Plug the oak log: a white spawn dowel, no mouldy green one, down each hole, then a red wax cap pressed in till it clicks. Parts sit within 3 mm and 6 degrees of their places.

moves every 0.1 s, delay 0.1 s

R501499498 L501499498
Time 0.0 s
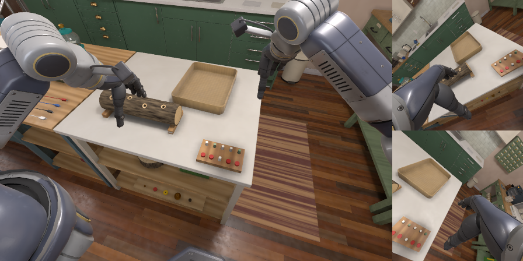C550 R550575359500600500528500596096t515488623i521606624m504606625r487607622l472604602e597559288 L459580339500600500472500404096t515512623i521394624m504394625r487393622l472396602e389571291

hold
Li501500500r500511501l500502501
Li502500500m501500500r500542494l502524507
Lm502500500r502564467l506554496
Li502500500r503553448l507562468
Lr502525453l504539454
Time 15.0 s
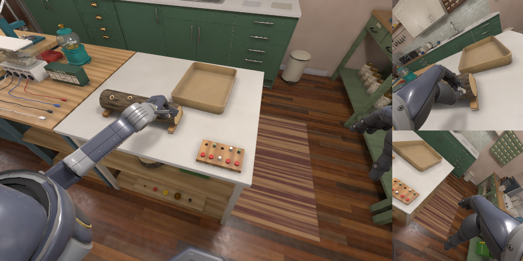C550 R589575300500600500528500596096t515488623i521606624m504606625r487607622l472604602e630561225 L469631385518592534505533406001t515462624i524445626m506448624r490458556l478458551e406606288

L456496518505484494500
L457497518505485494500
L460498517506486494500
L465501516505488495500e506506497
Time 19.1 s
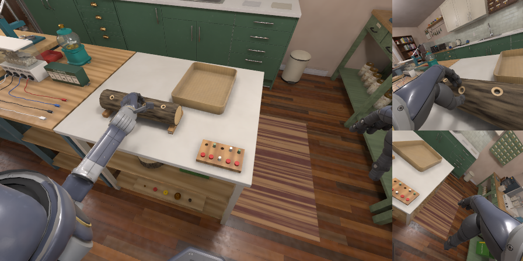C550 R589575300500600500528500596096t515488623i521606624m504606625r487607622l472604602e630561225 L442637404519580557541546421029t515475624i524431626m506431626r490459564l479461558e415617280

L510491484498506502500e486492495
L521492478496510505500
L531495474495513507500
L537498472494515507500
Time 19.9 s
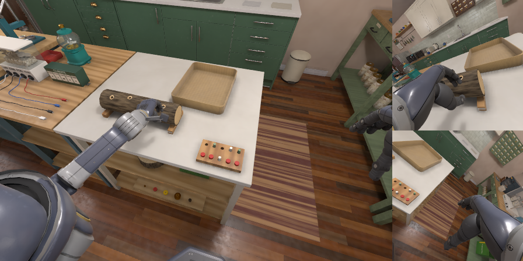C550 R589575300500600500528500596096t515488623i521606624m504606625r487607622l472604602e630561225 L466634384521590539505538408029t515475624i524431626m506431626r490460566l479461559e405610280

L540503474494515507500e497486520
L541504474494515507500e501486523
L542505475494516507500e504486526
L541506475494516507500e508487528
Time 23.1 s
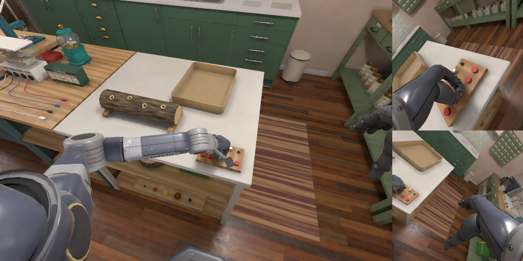C550 R589575300500600500528500596096t515488623i521606624m504606625r487607622l472604602e630561225 L526656345500600500431500428002t515462624i524445625m506444625r490460564l479461557e429598314

L493477503t501487496r500500497l501499498
L486475507500499500500l500500498
L476475516500494500500r500500497l500500498e483486500
L466477522500489499500e479487496
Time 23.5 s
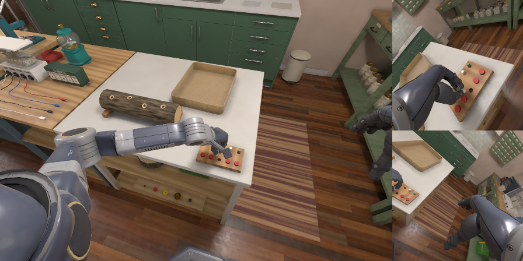C550 R589575300500600500528500596096t515488623i521606624m504606625r487607622l472604602e630561225 L520644350500600500434500425002t516462624i525446625m506444625r490460560l479461554e424593316

L461479525501486499500e477491492
L459482526501486500500r500499498l500499498e479493491
L459485526500486500500e480493491
L459486527500486499500e482493491
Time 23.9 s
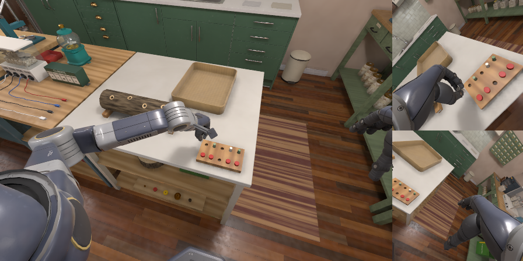C550 R589575300500600500528500596096t515488623i521606624m504606625r487607622l472604602e630561225 L503636361501600501451502413002t516462624i525446625m506444625r490459558l479459552e415590312

L458488527501486499500r500499499l500499499e483494490
L458489527501486500500e486494492
L458490527501486500500e488494493
L459490527501486499500m499508496r499499499e490494494
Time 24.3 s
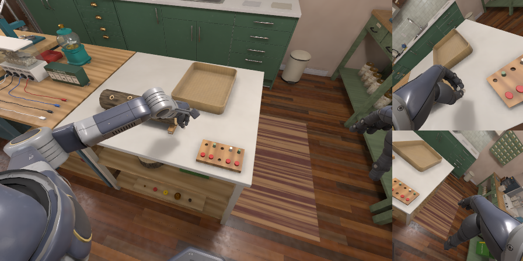C550 R589575300500600500528500596096t515488623i521606624m504606625r487607622l472604602e630561225 L485632374502600502471503404002t516462624i525446625m506444625r490459557l478459551e408587308

L458491528501486499500
L458491528501486500500
L458492527500486500500e496494499
L458493527501486500500e496492500
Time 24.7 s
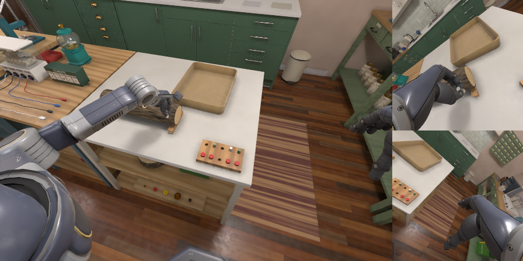C550 R589575300500600500528500596096t515488623i521606624m504606625r487607622l472604602e630561225 L467628387503600503492503400001t516462624i525447625m506444625r490458556l478458551e404585306

L458493528501486500500e498494501
L458494528501486499500e500494503
L458495527501486499500e501493505
L458495527501486500500e503493506
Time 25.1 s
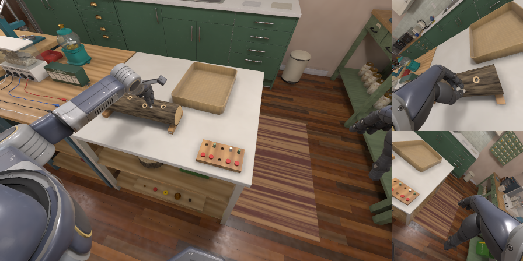C550 R589575300500600500528500596096t515488623i521606624m504606625r487607622l472604602e630561225 L448626400503600505514504401001t516462624i525447625m506444625r490458556l478458551e404582306

L459497527501486500500e506494508
L459497528501487500500e508493510
L462500526501488500500e510494511
L466502522501489500500t500488496r500499500e511495511
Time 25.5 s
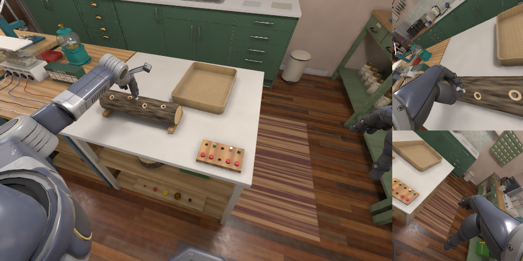C550 R589575300500600500528500596096t515488623i521606624m504606625r487607622l472604602e630561225 L430625412503600506533505406001t516462624i525447625m506444625r490458556l478458551e407579311

L475504516501493500500
L484506511501497500500
L492504505
hold
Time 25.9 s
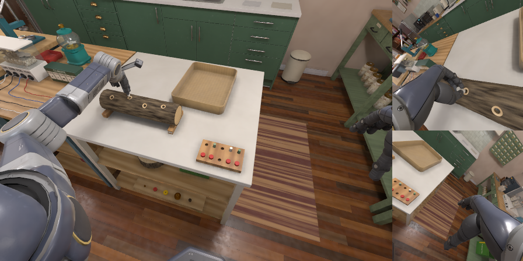C550 R589575300500600500528500596096t515488623i521606624m504606625r487607622l472604602e630561225 L423627418503600506539505408001t515462624i525447625m506444625r490457556l478458551e410578313

hold
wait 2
L500500499
hold
hold
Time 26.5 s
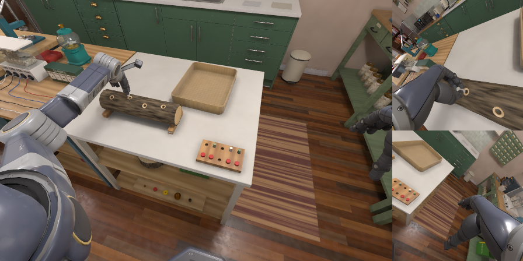C550 R589575300500600500528500596096t515488623i521606624m504606625r487607622l472604602e630561225 L422628418502600507539505408001t515462624i525447625m506444625r490457556l478458551e410578313

L501499498
hold
hold
L500500499
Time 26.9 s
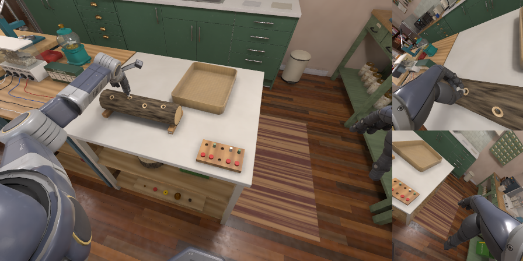C550 R589575300500600500528500596096t515488623i521606624m504606625r487607622l472604602e630561225 L423628418502600507539505408001t515462624i525447625m506444625r490457556l478458551e410578313

L500502499501500501500
L501504499502500502500
L501505499502499503500t499488495
L501505499502499502500
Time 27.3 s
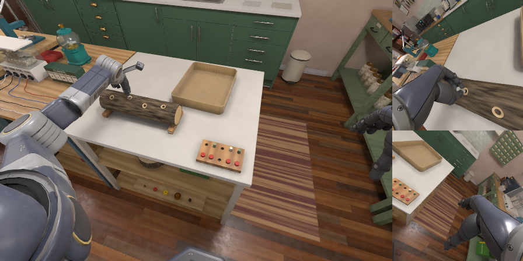C550 R589575300500600500528500596096t515488623i521606624m504606625r487607622l472604602e630561225 L423629418500600509539508408001t515462624i525447625m506444625r490457556l478458551e410579313

L501505499
L499504499
L500504499
L500504499
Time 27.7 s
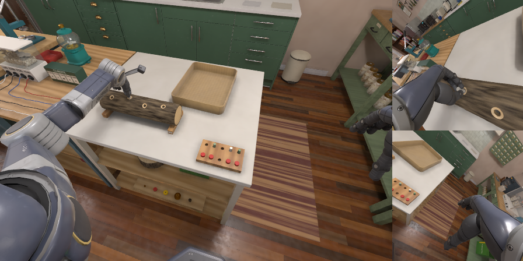C550 R589575300500600500528500596096t515488623i521606624m504606625r487607622l472604602e630561225 L423631418499599510540510409001t515462624i524447625m506444625r490457556l478458551e410581312

L500505499
L500504499
L500504499
L500503499
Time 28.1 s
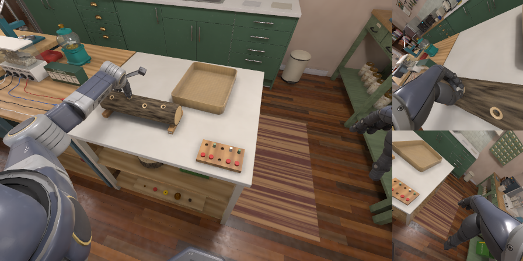C550 R589575300500600500528500596096t515488623i521606624m504606625r487607622l472604602e630561225 L423634418499600510540509409001t515462624i524447625m506444625r490457556l478458551e411582313

hold
hold
hold
Lt500494498i499503499m500504498
Lt500501500i500501500m500501500
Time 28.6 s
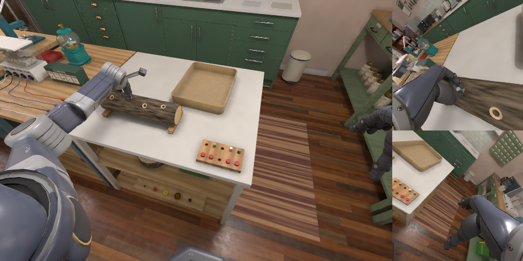C550 R589575300500600500528500596096t515488623i521606624m504606625r487607622l472604602e630561225 L423634418499600510540510409001t515462624i524447625m506444625r490457556l478458551e411582313

Lt500501500i500498500m500498500
Lt500502500i500497500m500497500
Lt500503500i500496500m500496500
Lt500508500i501490500m500492500r500501502l500501501
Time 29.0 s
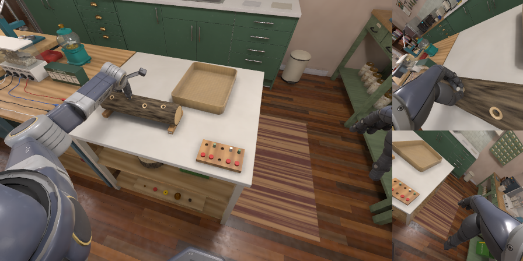C550 R589575300500600500528500596096t515488623i521606624m504606625r487607622l472604602e630561225 L423634418499600510540509409006t515464624i525445625m506442625r490457556l478458551e411582313

Lt500510500i501485500m500489500r500501504l501503503
Li499488500m500492500l501502505
Li498494500m501496500r500501506
Lr500501505
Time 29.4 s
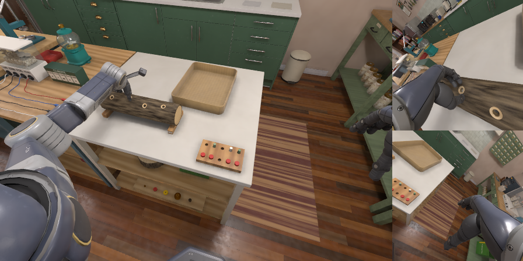C550 R589575300500600500528500596096t515488623i521606624m504606625r487607622l472604602e630561225 L423634418499600510540509409028t515474624i525431625m506431625r490458560l479461554e411582313

L500497499r500501505l500499503
L500494498t500501501r500500502l500500503
L506490495500502500500r500500502l500500502
L516487490500506500500l500500502e493495497
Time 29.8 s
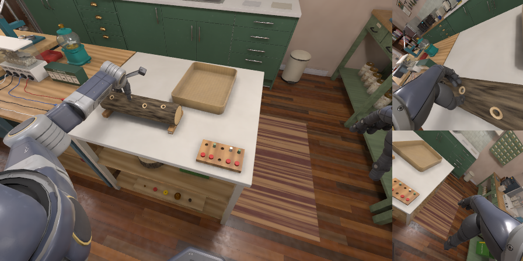C550 R589575300500600500528500596096t515488623i521606624m504606625r487607622l472604602e630561225 L423633418499600510539509409029t515475624i523431625m507431625r490459565l478461558e411582312

L528488483499509501500e492496495
L539490478499512501500l501500501e493500494
L545493475499514500500e496503496
L547496475498514500500e498504496
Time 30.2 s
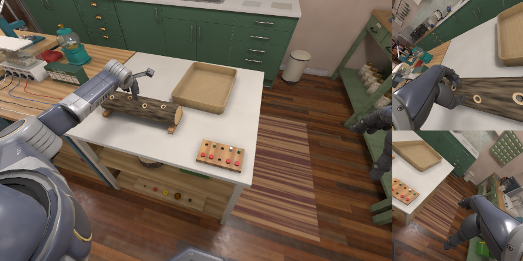C550 R589575300500600500528500596096t515488623i521606624m504606625r487607622l472604602e630561225 L437628410499600509525509404029t515475625i523431625m507431625r490459566l479460559e407581310

L547498475498514500500e501503500
L548499475499514500500e503504501
L548499475499514500500e505503503
L547500475499514501500e507502505
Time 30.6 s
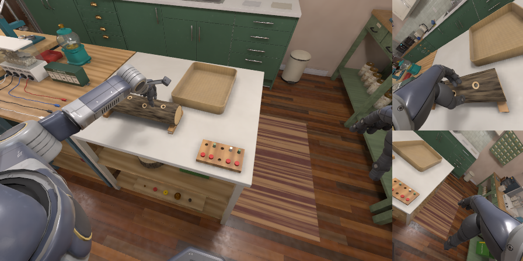C550 R589575300500600500528500596096t515488623i521606624m504606625r487607622l472604602e630561225 L458628399501600507504507400029t515475625i523431625m507431625r490459566l479461560e407583309

L547501475499514501500e509502507
L547502475499513500500e510502508
L547503475498513500500e512502509
L546504476498514500500e514502510
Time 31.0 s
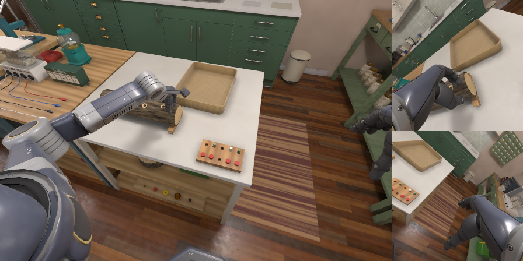C550 R589575300500600500528500596096t515488623i521606624m504606625r487607622l472604602e630561225 L479628389501600506483506402029t515475625i523431625m507431625r490459566l479461560e410583311

L546504476499514500500e516501511
L547505475499514500500
L547506475499514500500
L547507475499514500500e523503512
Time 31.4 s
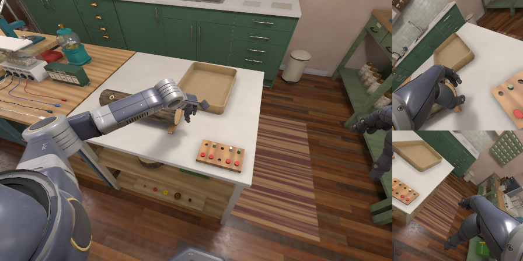C550 R589575300500600500528500596096t515488623i521606624m504606625r487607622l472604602e630561225 L502631377501600503460503408029t515475625i523431625m507431625r490459566l479461560e419585317

L546508476499514500500e525500513
L545510476499514501500e526501512
L545512476499513501500e528504510
L544515476499513500500e530506508
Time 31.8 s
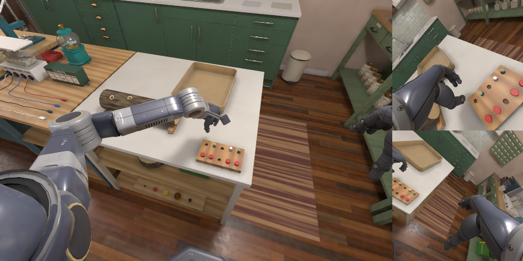C550 R589575300500600500528500596096t515488623i521606624m504606625r487607622l472604602e630561225 L520635367500600502444501417029t515475625i523431625m507431625r490459566l479461560e427585321

L541519479499513500500e528507506
L535522482499511500500e526508504
L525522486499507500500
L514521491500503499500
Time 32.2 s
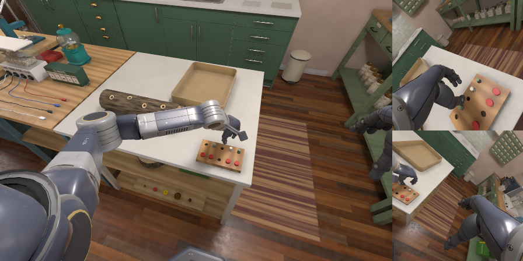C550 R589575300500600500528500596096t515488623i521606624m504606625r487607622l472604602e630561225 L537644359499600500430499428029t515475625i523431625m507431625r490459566l479461560e440588324

L505515496
L501506498
L499500499
hold
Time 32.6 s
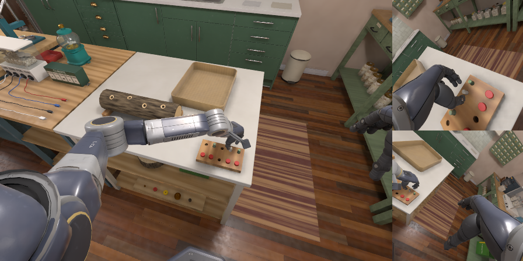C550 R589575300500600500528500596096t515488623i521606624m504606625r487607622l472604602e630561225 L539649357500600500429500429029t515475625i523431625m507431625r490459566l479461560e443592323

hold
hold
hold
L498499500
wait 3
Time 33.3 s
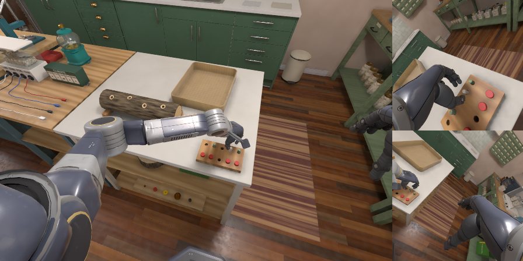C550 R589575300500600500528500596096t515488623i521606624m504606625r487607622l472604602e630561225 L539649357500600500429500429029t515475625i523431625m507431625r490459566l479461560e443592322

L499508499t500494500i500504501m500505500
L499516498
L499516498t500494500i500504500m500505500
L499510499t500494500i500507500m500505500
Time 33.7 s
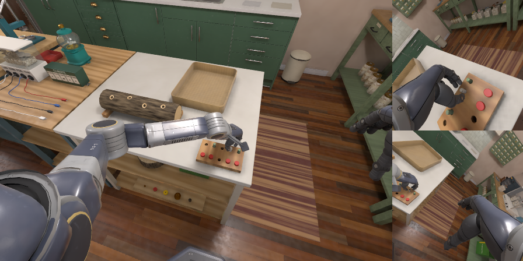C550 R589575300500600500528500596096t515488623i521606624m504606625r487607622l472604602e630561225 L539654357500600500429500429020t515470625i523434626m507436625r490459566l479461560e443594321

L498506499t500495500i500507500m500505500
Lt500494500i500506500m500505500
Lt500494500i500507500m500505500
Lt500494500i500507500m500505500
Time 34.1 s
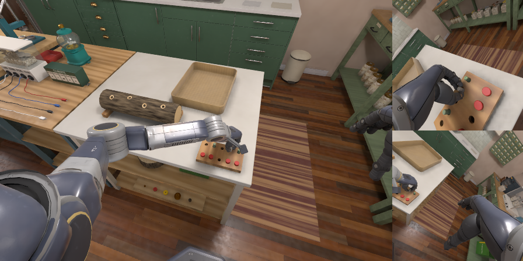C550 R589575300500600500528500596096t515488623i521606624m504606625r487607622l472604602e630561225 L539656357500600500429500429007t515464625i524441626m507442626r490459566l479461560e443595321

Lt500499500i500503500m500506500
Lt501494498i499503498m500502499
Lt501488495i499505497m499503497r500500498l500500498
L499498499t502483494i499506497m499504497r500500497e502495503
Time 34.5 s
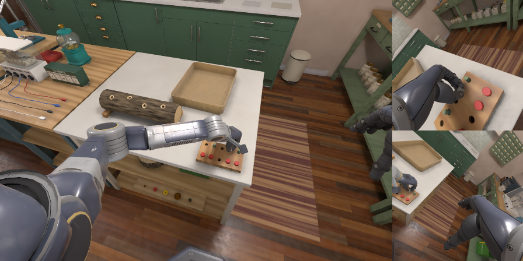C550 R589575300500600500528500596096t515488623i521606624m504606625r487607622l472604602e630561225 L539656357500600500429500429004t515463625i524444626m507443626r490459566l479461559e443595321

L499490499t501486495m499505497l501500497
L498482500i498508498m500506498r500500497
L491478503i498509497r500500497l501500498
L483477505500499500500t502488496l500500498
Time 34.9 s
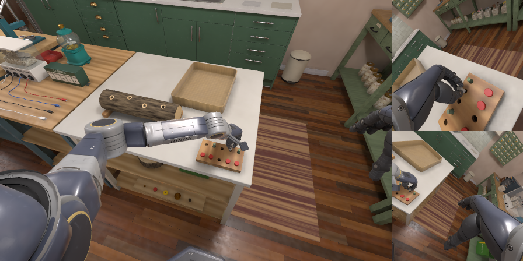C550 R589575300500600500528500596096t515488623i521606624m504606625r487607622l472604602e630561225 L538651357500600500429500429002t515460624i525443626m506444625r490460563l479460556e443593322

L469478510501495499500m500505497r500500497l500500498
L458479514502490497500t502487495l500500498e465495492
L453482516503488496500t502486495i497509497r500499497l500499498
L452485517503488496500r500499497l500499498
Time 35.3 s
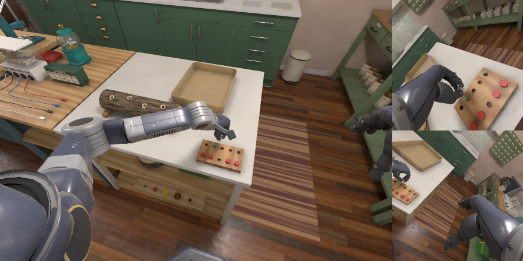C550 R589575300500600500528500596096t515488623i521606624m504606625r487607622l472604602e630561225 L522641364504600504439505421001t515461624i525444626m506444625r490460559l479460554e427590319

L452488517502487496500e467503481
L452489517503487496500e469501480
L452490517503488496500t502487495r500499499l500499499e472502479
L452491517503488496500e475503479
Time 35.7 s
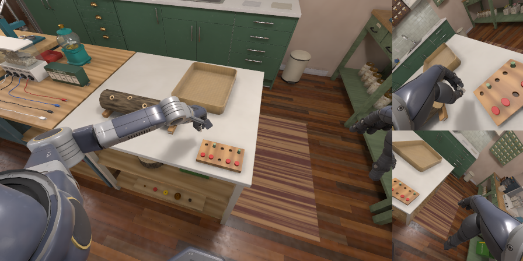C550 R589575300500600500528500596096t515488623i521606624m504606625r487607622l472604602e630561225 L504637371509599508453511412002t515460624i524443626m506444625r490459557l479459552e416591312

L451491517503487497500e478502479
L451492517503487497500r499499499e480502479
L452492517503487496500e482502479
L452493517503487496500e485503480
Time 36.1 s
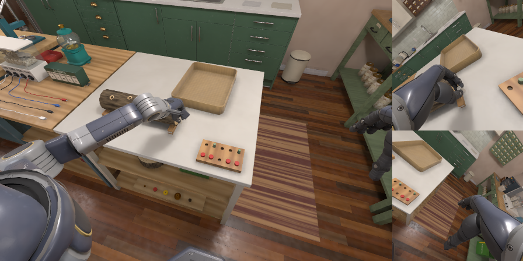C550 R589575300500600500528500596096t515488623i521606624m504606625r487607622l472604602e630561225 L480633380513598515475518405002t515460624i524443626m506444625r490458556l478458551e403592300

L452493518503487496500e488502482
L452494518503487496500e490502484
L451495517503487497500e491502485
L452495517503488497500e493502487
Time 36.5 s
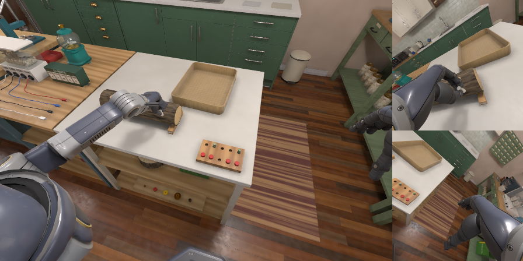C550 R589575300500600500528500596096t515488623i521606624m504606625r487607622l472604602e630561225 L462630388515597521492523403002t515460624i524443626m506444625r490458556l478458551e399593294

L452495518503487496500e495501490
L452495518503487496500i497510496r500499499e496501492
L452495518503487496500e497501494
L453496518504487496500e498500497
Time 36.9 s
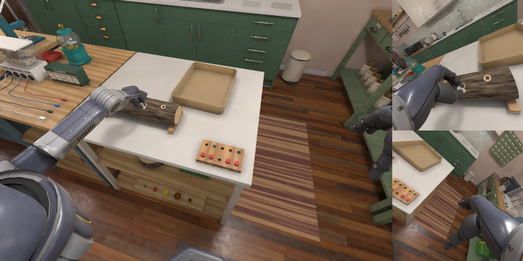C550 R589575300500600500528500596096t515488623i521606624m504606625r487607622l472604602e630561225 L438628398516594529515527405002t515461624i524443626m506444625r490457556l478458551e396594288

L452497518504487497500
L452497518503487497500
L453498518503487496500
L454499518503488496500e502496508
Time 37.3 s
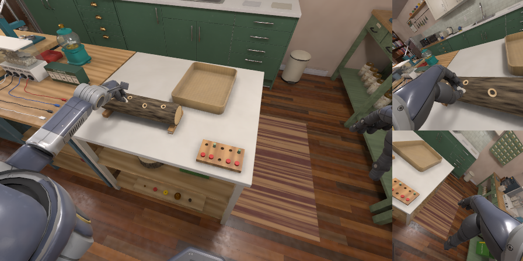C550 R589575300500600500528500596096t515488623i521606624m504606625r487607622l472604602e630561225 L417627407515592536535530411002t515461624i524443626m506444625r490457556l478458551e397594289

L457501518503488497500e503495510
L462502517503490497500e505496512
L472504513502494498500e505496511
L482505510e504496510
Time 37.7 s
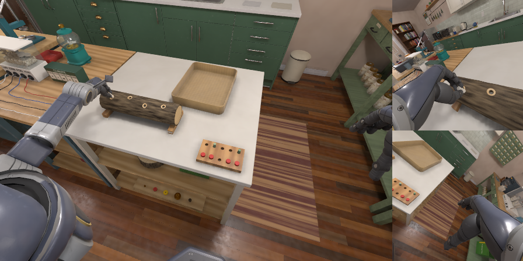C550 R589575300500600500528500596096t515488623i521606624m504606625r487607622l472604602e630561225 L401629415514590541548530418002t515461624i524443626m506444625r490457556l478458551e398591293

L491503505501499501500e503498506
hold
hold
L501499498500500500500
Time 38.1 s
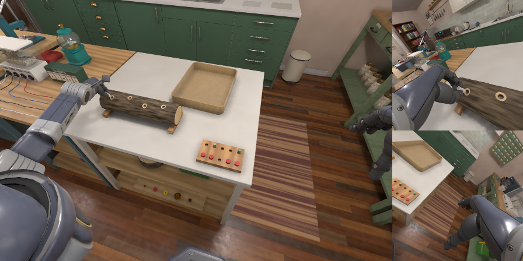C550 R589575300500600500528500596096t515488623i521606624m504606625r487607622l472604602e630561225 L398630416513590542549531419002t515461624i524443626m506444625r490457556l478458551e399591294

hold
hold
L501501500502500501500
L502503500503499501500
L503505499504499501500
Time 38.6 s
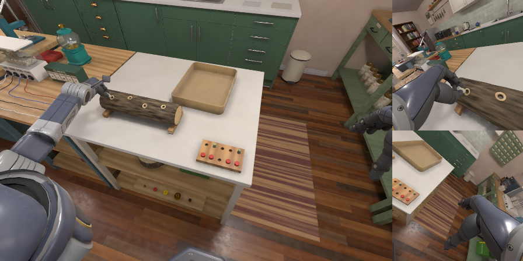C550 R589575300500600500528500596096t515488623i521606624m504606625r487607622l472604602e630561225 L398630416512589543549533419002t515461624i524443626m506444625r490457556l478458551e399592294

L503504500504499501500
L503505500503499501500
L502504501
L501504501t502487496i498511496
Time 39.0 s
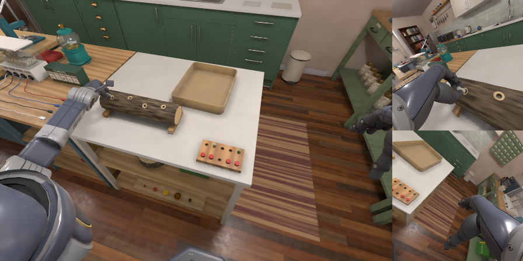C550 R589575300500600500528500596096t515488623i521606624m504606625r487607622l472604602e630561225 L399633417510587548550537421002t515461624i524443626m506444625r490457556l478458551e401596293

L501504501
L501504501
L502505501
L501504501
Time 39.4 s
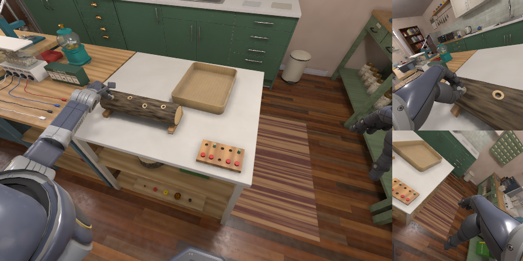C550 R589575300500600500528500596096t515488623i521606624m504606625r487607622l472604602e630561225 L400635418510587548550537422002t515461624i524444626m506444625r490457556l478458551e402596294

L501504501
L501503501
hold
hold
